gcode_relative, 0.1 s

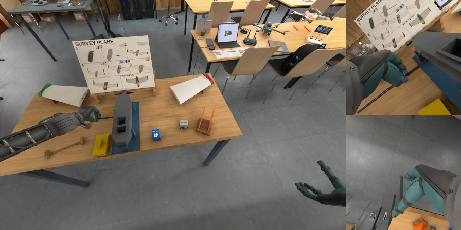R 397 -499 190, 86 0 -50, -50 0 -86, 96, tips 15 -12 123, 21 106 124, 4 106 125, -13 107 122. L 580 496 100, 20 4 -98, -97 -16 -21, 3, tips 15 -37 123, 24 -56 125, 7 -53 125, -10 -43 55. Base. Head 8 55. Camera 231 10 720, 57 8 -82, 14 -99 0

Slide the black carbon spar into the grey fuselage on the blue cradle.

T2 G91 G1 X0.4 Y-1.6 Z0.0 A0.2 B0.0 C0.4 S0.0
